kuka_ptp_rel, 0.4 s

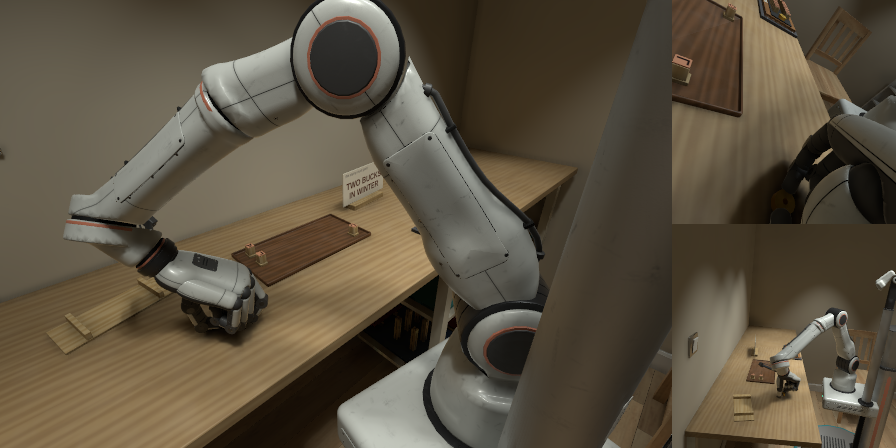R joints -46 27 98 -49 109 126, 418 268 797, 0 -1 -100, -34 -94 1, 7, tips 25 47 154, 26 88 155, 9 62 91, -14 59 81, -31 59 73. Torso joints 376. Base. Camera -101 355 1264, 75 -48 -46, -54 -84 -2

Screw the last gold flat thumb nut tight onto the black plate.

PTP_REL {A1 0.03, A2 -1.31, A3 -0.69, A4 -1.41, A5 2.75, A6 -1.91}
GRIP(0.0)
SET_thumb({thumb_x -0.8, thumb_y 1.1, thumb_z -0.6})
SET_index({index_x -0.7, index_y -1.4, index_z 0.0})
SET_middle({middle_x 0.0, middle_y 1.2, middle_z -1.3})
SET_ring({ring_x -0.5, ring_y 2.9, ring_z -1.1})
SET_little({little_x -0.5, little_y 0.1, little_z -1.0})
